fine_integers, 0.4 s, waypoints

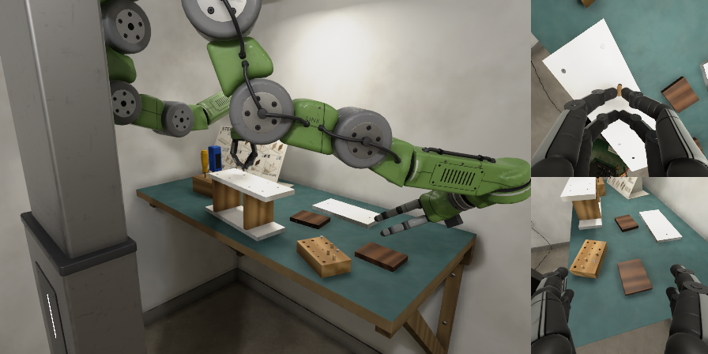R 530 -328 170, 18 78 -60, 97 -23 0, 126, tips 18 -79 144, 18 79 144, -18 79 144, -18 -79 144. L 510 254 206, 0 0 -100, 81 -58 0, 3, tips 19 9 147, 18 -11 147, -18 -6 146, -18 6 146. Base. Camera -263 -646 503, 67 69 -28, 72 -70 0
52987,-32758,16972,-18811,-14976,-9382,12610,1844,-7930,14359,1842,7922,14397,-1842,7864,14378,-1842,-7881,14386,51033,25433,20601,-27943,-14342,-66,306,1906,854,14688,1842,-1051,14694,-1842,-611,14562,-1842,565,14598,0,0,0

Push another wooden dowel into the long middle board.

52988,-32740,16976,-18772,-14979,-9374,12610,1842,-7936,14321,1842,7945,14357,-1842,7806,14449,-1842,-7838,14413,51036,25150,19401,-27914,-14327,185,0,1913,60,14363,1742,150,14194,-1842,169,14196,-1842,-244,14224,40,-7,-2
